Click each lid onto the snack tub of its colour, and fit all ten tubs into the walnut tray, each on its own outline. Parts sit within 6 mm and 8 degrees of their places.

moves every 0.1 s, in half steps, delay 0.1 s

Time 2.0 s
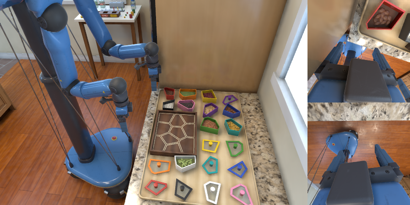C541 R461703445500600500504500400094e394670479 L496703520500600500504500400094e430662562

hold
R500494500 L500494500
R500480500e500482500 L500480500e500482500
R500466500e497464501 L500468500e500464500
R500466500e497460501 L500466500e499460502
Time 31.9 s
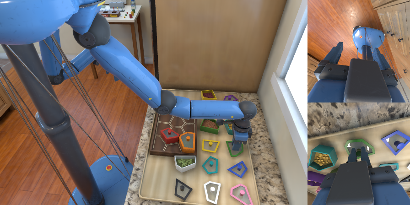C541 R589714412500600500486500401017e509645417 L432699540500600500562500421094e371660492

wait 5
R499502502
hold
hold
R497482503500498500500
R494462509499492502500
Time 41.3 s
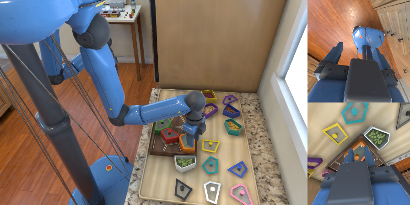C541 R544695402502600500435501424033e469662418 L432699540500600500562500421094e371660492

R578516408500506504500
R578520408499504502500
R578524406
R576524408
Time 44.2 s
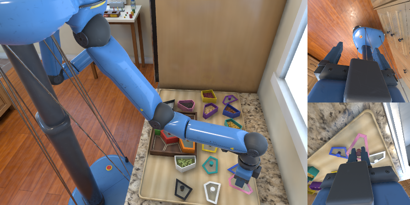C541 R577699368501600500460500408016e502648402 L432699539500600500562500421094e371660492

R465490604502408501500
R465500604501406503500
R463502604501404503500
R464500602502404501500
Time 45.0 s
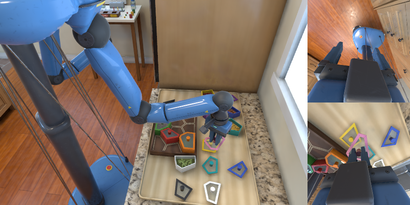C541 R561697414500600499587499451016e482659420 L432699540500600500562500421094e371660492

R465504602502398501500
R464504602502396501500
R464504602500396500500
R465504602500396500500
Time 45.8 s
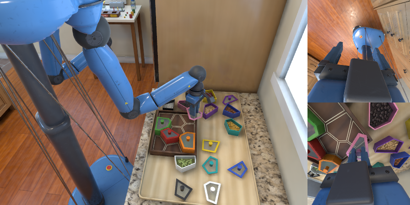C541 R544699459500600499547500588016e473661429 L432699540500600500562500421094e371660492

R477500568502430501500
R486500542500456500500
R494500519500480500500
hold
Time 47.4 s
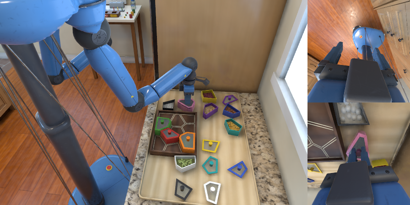C541 R541705481500600500501500600016e476659436 L432699540500600500562500421094e371660492

R500518500
R500524500
R500530500
R500530500
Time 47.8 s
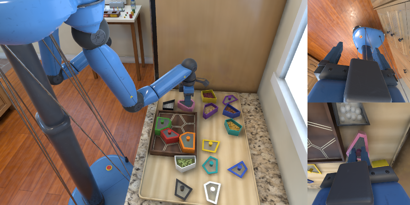C541 R541706481501600500501500600017e477659436 L432699539500600500562500421094e371660492

hold
hold
R498508499
R499484497501502503500
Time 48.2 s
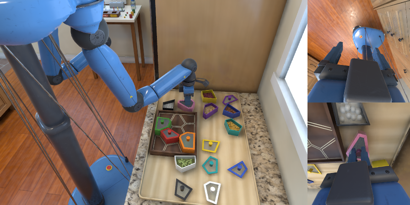C541 R541706481501600500501500600016e476659436 L432699539500600500562500421094e371660492

R498446495501506503500
R492414488501514498500
R477418467506538491500
R462440444512564486500
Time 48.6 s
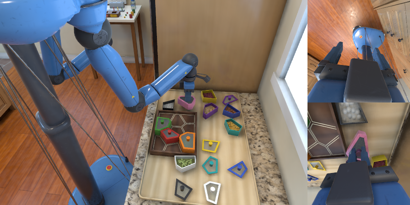C541 R540694479502600501511499599016e475660434 L433699540500600500562500421094e371660492

R455468428513586490500
R457492420512598498500
R460502423509598504500
R463502431507592505500
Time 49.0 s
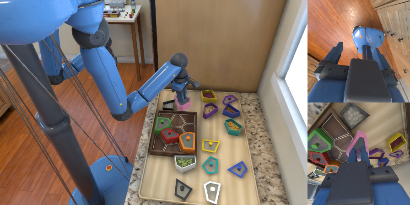C541 R531688463510599506570488571016e460663423 L432699539500600500562500421094e371660492

R471502448505570504500
R481502467504546501500
R489500485500522500500
hold
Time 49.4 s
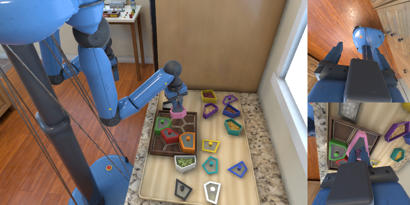C541 R525688453511599505594488531016e452663419 L432699540500600500562500421094e371660492

hold
hold
hold
hold
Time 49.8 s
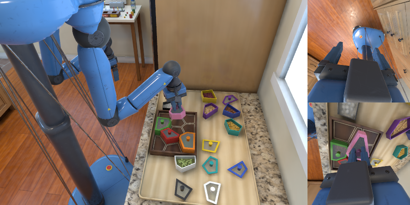C541 R525688453511599505594488531016e453663419 L432699540500600500562500421094e371660492

R502506501499500502500
R504514500500500506500
R504526500496500509500
R506536502496500511500
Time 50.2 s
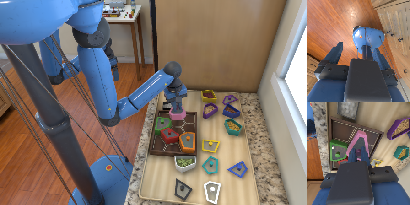C541 R526692453507600503595493531016e454663420 L432699540500600500562500421094e371660492

R506540502496500511500
R502540501496500509500
R499530502
R497518503499500502510
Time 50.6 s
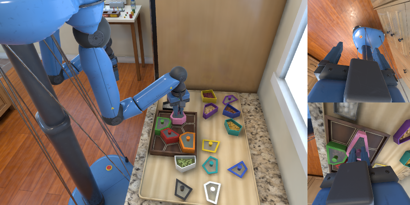C541 R527700453500600501595500531016e456663421 L432699540500600500562500421094e371660492

R495508502500500500504
R497502501
hold
hold
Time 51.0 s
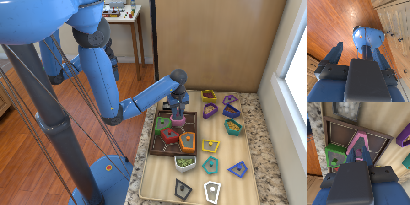C541 R526701454500600501595500531026e456663421 L432699540500600500562500421094e371660492

hold
R500500500
hold
R500500500
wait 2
R500492500500500500513
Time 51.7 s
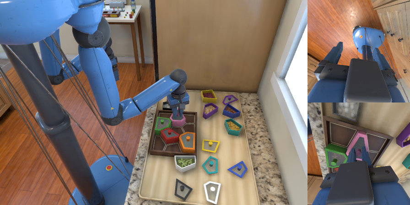C541 R526702454500600501595500531020e456663421 L432699540500600500562500421094e371660492

R500482500
R500472500501500498500
R500468496502502494500
R501476477502506494500
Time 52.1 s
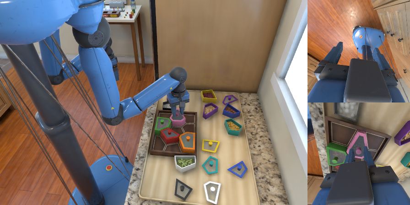C541 R526697454501600501595499531033e456663421 L432699540500600500562500421094e371660492

R501486453500512496500
R501494423499522497500
R501498395500530500500
R501500380499534502500
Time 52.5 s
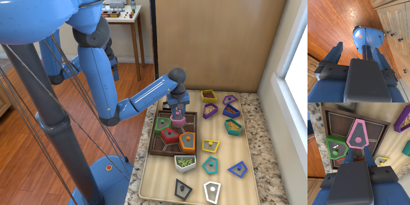C541 R526694440504600501598496518033e451663420 L432699540500600500562500421094e371660492

R500502375497538501500
R500504377497538501500
R498504376499538502500
R496512376499538504500
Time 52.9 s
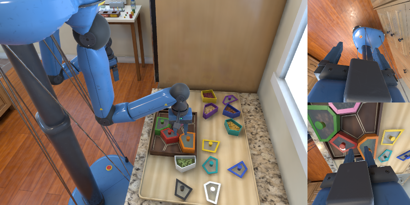C541 R527695413503600501599497490033e451663422 L432699540500600500562500421094e371660492

R496520376500536506500
R496526376500532504500
R492532374499530504500
R493532379497528501500
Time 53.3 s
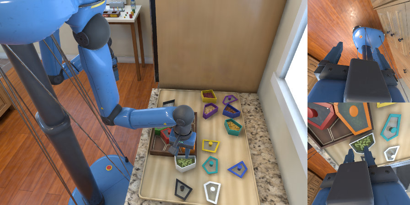C541 R526700386500600501593500464033e458663419 L432699540500600500562500421094e371660492

R493530389497524501500
R494522418497516501500
R495512448498510499500
R499506476
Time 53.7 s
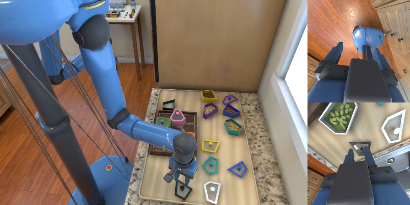C541 R524705365500600501587501450033e464662414 L432699539500600500562500421094e371660492

hold
R500498500
hold
R500504500
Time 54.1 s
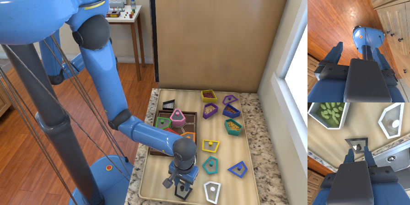C541 R524706363500600501586500449033e464662413 L432699540500600500562500421094e371660492

R501528498498500499500
R501548498497500501467
R500538500
R502516501
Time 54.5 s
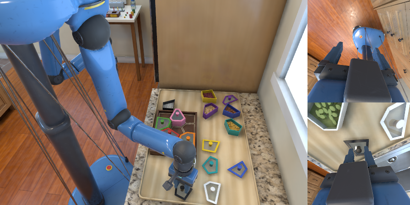C541 R524713363499600500586500449033e464662414 L432699540500600500562500421094e371660492

R502506501
hold
hold
hold
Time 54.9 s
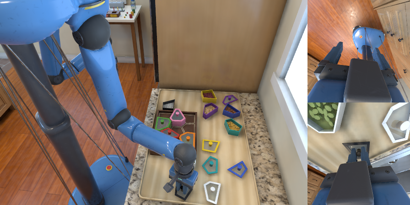C541 R525714363499600499586500449016e464662414 L432699540500600500562500421094e371660492

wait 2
R499482502
R499462508501502498500
R503442531501512498500
R506428561500522500500
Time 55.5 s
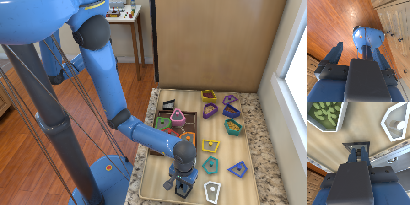C541 R525706366501600499584499446016e463662415 L432699540500600500562500421094e371660492

R507426591500532496500
R505434612498538488500
R503456622500538489500
R500480623502536494500
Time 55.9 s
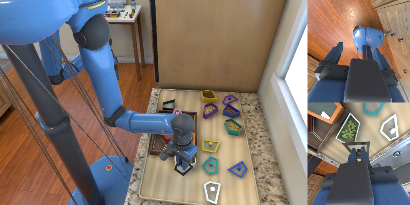C541 R526693386505600497569494428016e454663421 L432699540500600500562500421094e371660492

R500494623505536498500
R499500620507534499500
R497502621509532499500
R494502623509530499500
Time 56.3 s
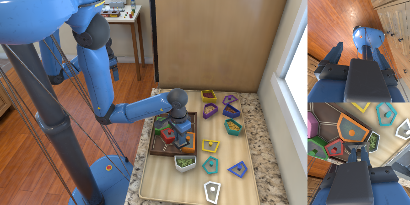C541 R526692412507600498548495413016e447663421 L432699540500600500562500421094e371660492

R490502623508530501500
R488500622508530501500
R486500621508530501500
R484502621508530501500
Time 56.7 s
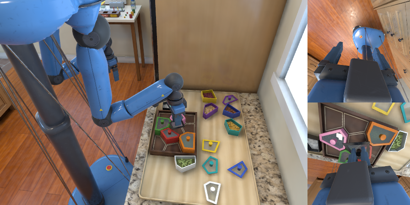C541 R523692439507600501527499404016e448663418 L432699540500600500562500421094e371660492

R482502620508532501500
R482502615506532502500
R482510598502528505500
R485518574501522507500
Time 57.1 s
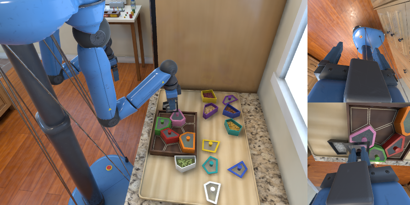C541 R519692464506600503504503400016e455663421 L432699540500600500562500421094e371660492

R491524544499514508500
R498524516496506509500
R500514504
hold
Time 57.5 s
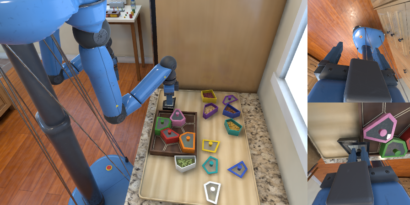C541 R517697473500600501495501400016e459663423 L432699540500600500562500421094e371660492

hold
R498500499
R499500504
R497502523498500499500
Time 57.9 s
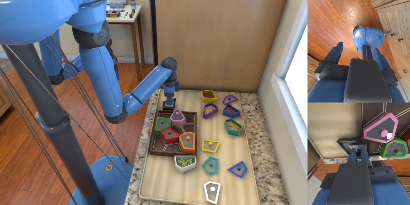C541 R517697473500600501495501400016e459663423 L432699540500600500562500421094e371660492

R497504540497500501500
R499504540
R500506528
R499506514
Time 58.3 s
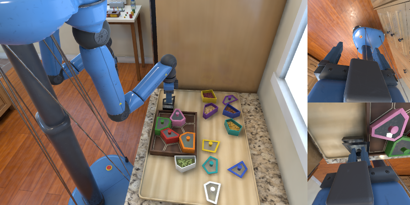C541 R516698480500600499495499400016e462662427 L432699540500600500562500421094e371660492

R499506504
R498522499
R499538497
R501532498
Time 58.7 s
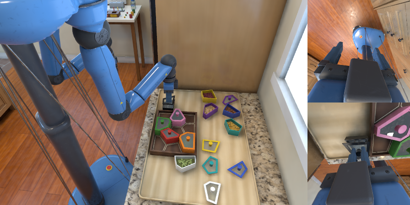C541 R516702481500600499495499400016e461663426 L432699540500600500562500421094e371660492

R502518501
R500514500
R500518500
R500524500
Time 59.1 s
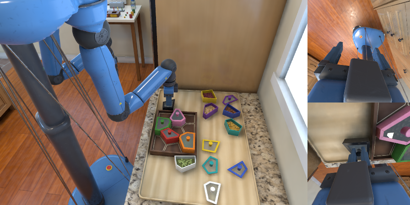C541 R516706481500600500495500400017e461663426 L432699540500600500562500421094e371660492

R500530500
hold
hold
hold
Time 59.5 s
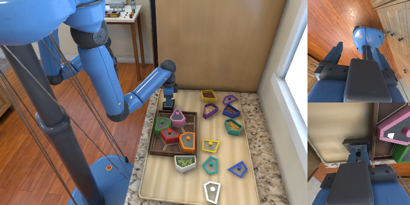C541 R516706481501600500495500400016e461662426 L432699539500600500562500421094e371660492

hold
R498510499
R498486499500498500500
R499450497503496499500
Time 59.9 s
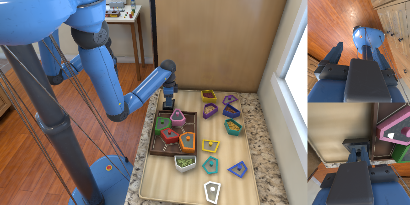C541 R516706481500600500495500400016e460663426 L432699539500600500562500421094e371660492

R502416494507494494500
R505406483510478485500
R512416470513458477500
R526444461506438479500
